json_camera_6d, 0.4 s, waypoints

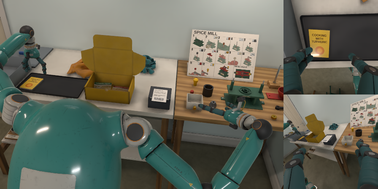R 312 51 1122, -43 -30 85, 89 4 46, 126, tips 0 -75 146, 12 74 147, -12 74 147. L -618 -142 1555, -3 81 59, 97 16 -18, 93, tips 0 56 146, 12 -55 147, -12 -55 147. Base. Camera 1702, 3 -82 -57
{"right": {"position": [0.312, 0.051, 1.122], "rotation": [0.169, -0.954, -0.249, 0.885, 0.036, 0.464], "gripper": 0.126, "thumb": [0.000, -0.075, 0.146], "index": [0.012, 0.074, 0.147], "middle": [-0.012, 0.074, 0.147]}, "left": {"position": [-0.618, -0.142, 1.555], "rotation": [0.239, -0.566, 0.789, 0.971, 0.164, -0.176], "gripper": 0.093, "thumb": [0.000, 0.056, 0.146], "index": [0.012, -0.055, 0.147], "middle": [-0.012, -0.055, 0.147]}, "base": [0.000, 0.000, 0.000]}

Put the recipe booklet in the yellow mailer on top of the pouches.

{"right": {"position": [0.312, 0.051, 1.122], "rotation": [0.169, -0.954, -0.248, 0.885, 0.036, 0.464], "gripper": 0.126, "thumb": [0.000, -0.075, 0.146], "index": [0.012, 0.074, 0.147], "middle": [-0.012, 0.074, 0.147]}, "left": {"position": [-0.665, -0.146, 1.565], "rotation": [0.250, -0.548, 0.798, 0.968, 0.169, -0.186], "gripper": 0.094, "thumb": [0.000, 0.056, 0.146], "index": [0.012, -0.055, 0.147], "middle": [-0.012, -0.055, 0.147]}, "base": [0.000, 0.000, 0.000]}
